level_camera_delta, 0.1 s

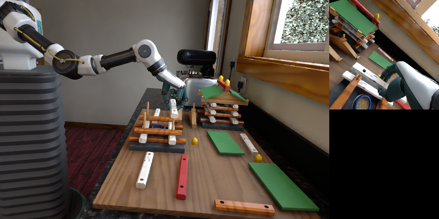R 47 213 783, 3 100 -1, 100 -3 -1, 19, tips 15 30 124, 24 63 125, 7 63 125, -10 43 56, -21 39 54. Base. Camera 366, 2 28 96, 100 -6 0

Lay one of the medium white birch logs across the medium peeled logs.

R500507500500500500485t502522492i498490496m499489495r500499500l500501500
